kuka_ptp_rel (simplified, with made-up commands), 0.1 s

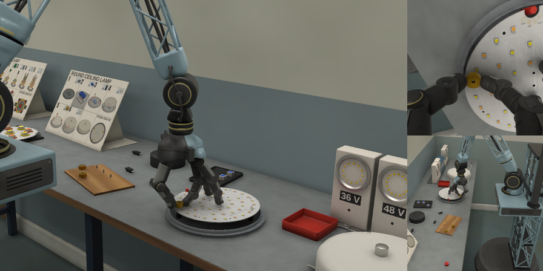R joints 12 29 -20 134 28 21 -29, 461 -226 60, 0 0 -100, 90 -45 0, 17, tips 0 -24 175, 30 96 176, 0 17 177, -30 95 176. Torso joints 449. Camera -480 -1001 570, 77 58 -27, 61 -80 2

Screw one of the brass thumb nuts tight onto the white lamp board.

PTP_REL {A1 -2.40, A2 0.56, A3 -2.83, A4 0.05, A5 3.48, A6 0.78, A7 9.00}
GRIP(2.5)
